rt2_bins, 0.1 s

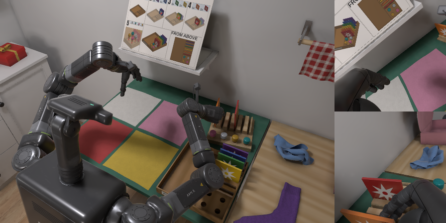R 759 -178 105, 71 15 -68, 21 -98 0, 2, tips 15 36 124, 25 53 126, 6 54 125, -9 40 58, -21 40 53. L 514 117 313, 0 0 -100, -100 0 0, 96, tips 15 12 123, 21 -106 124, 4 -106 125, -13 -107 122, -28 -104 102. Base. Camera -153 -475 956, 63 40 -67, 51 -86 -3

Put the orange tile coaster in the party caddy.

0 128 127 129 128 128 128 254 128 128 128 128 128 128 128 128 128 128 128 128 128 128 128 128 128 128 128 128 128 0 128 128 128 128 128 128 128 128 128 128 128 128 128 128 128 128 128 128
